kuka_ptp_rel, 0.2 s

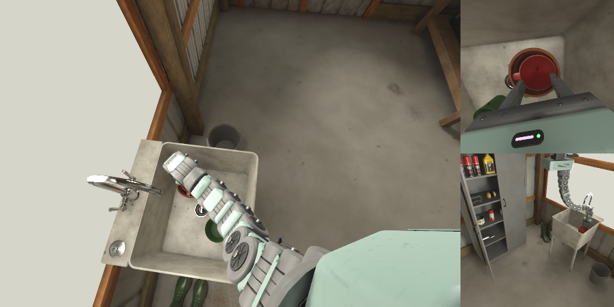R joints 7 7 10 17 19 -31 -39, 545 -170 748, -1 0 -100, 42 -91 -1, 64. Torso joints 432. Base. Camera 244 -50 1734, 16 -33 -93, -90 -43 0

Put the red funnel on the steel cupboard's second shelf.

PTP_REL {A1 -0.12, A2 -0.08, A3 -0.05, A4 -0.01, A5 -0.26, A6 0.09, A7 0.49}
